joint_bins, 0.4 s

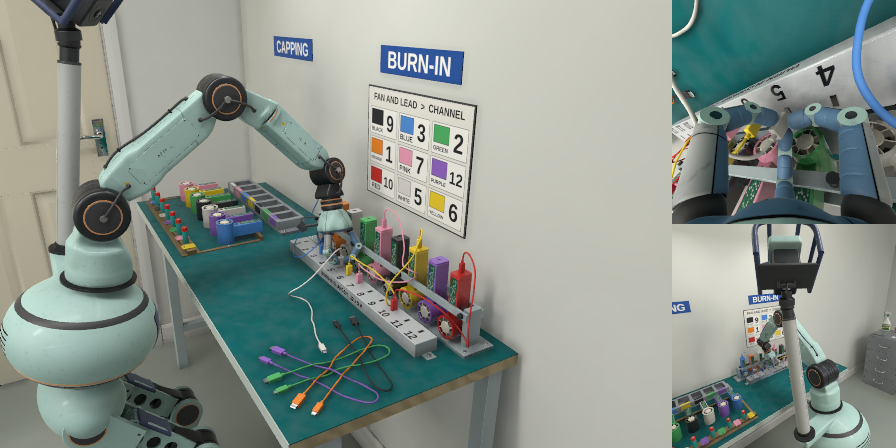R joints 3 36 89 -25 48 -16, 523 -113 47, -3 -33 -95, 86 47 -19, 13, tips 0 -16 132, 11 6 129, -12 9 132. Torso joints 208. Base. Camera -139 -1259 683, 46 81 -37, 87 -49 -1

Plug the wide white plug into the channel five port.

126 128 128 128 129 129 0 128 128 128 128 128 128 128 128 128 128 128 128 128
